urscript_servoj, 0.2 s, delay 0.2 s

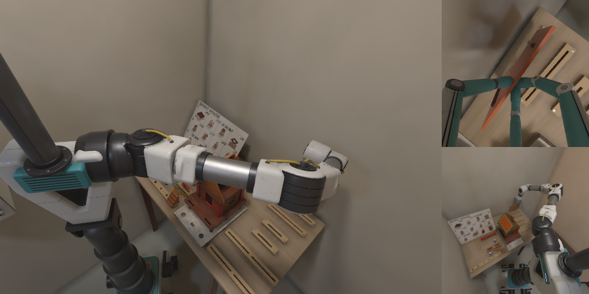R joints 74 125 -106 79 -77 49 3, 94 -834 202, 12 -21 -97, -59 77 -24, 0, tips 0 -10 198, 3 3 200, -5 3 199. Torso joints 509. Base. Camera -426 -294 1037, 70 -18 -69, -19 -98 7
servoj([1.2991, 2.1800, -1.8562, 1.3736, -1.3481, 0.8608, 0.0563])
rq_move(254)
set_thumb([0.000, -0.010, 0.198])
set_index([0.003, 0.003, 0.200])
set_middle([-0.005, 0.003, 0.199])
set_torso([0.509])
set_base([0.000, 0.000, 0.0000])

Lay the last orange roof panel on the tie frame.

servoj([1.1426, 2.3220, -1.5668, 1.6143, -1.3783, 1.0629, -0.0671])
rq_move(241)
set_thumb([0.000, 0.003, 0.194])
set_index([-0.015, -0.009, 0.190])
set_middle([0.012, -0.007, 0.191])
set_torso([0.508])
set_base([0.000, 0.000, 0.0001])
